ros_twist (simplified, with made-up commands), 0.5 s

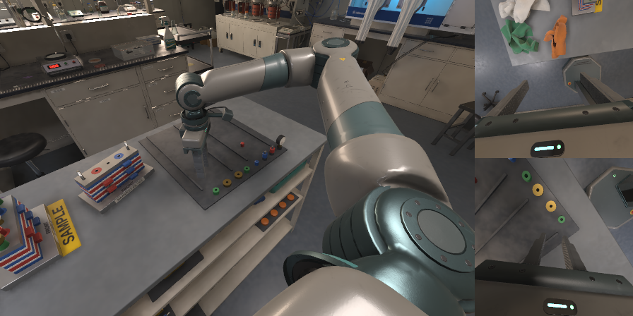R 529 -298 104, 0 0 -100, -66 75 0, 40. L 385 378 381, -1 -1 -100, 0 -100 1, 128. Base. Head -43 42. Camera 115 -57 577, 54 -51 -68, -69 -73 0

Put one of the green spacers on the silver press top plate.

right_twist: {linear: {x: -0.054, y: -0.018, z: -0.058}, angular: {x: 0.00, y: 0.00, z: 1.18}}
right_gripper: {position: 0.040}
left_twist: {linear: {x: 0.000, y: 0.000, z: 0.000}, angular: {x: 0.00, y: 0.00, z: 0.00}}
left_gripper: {position: 0.128}
cmd_vel: {linear: {x: 0.000, y: 0.000}, angular: {z: 0.000}}
head: {pan: 0.00, tilt: 0.00}
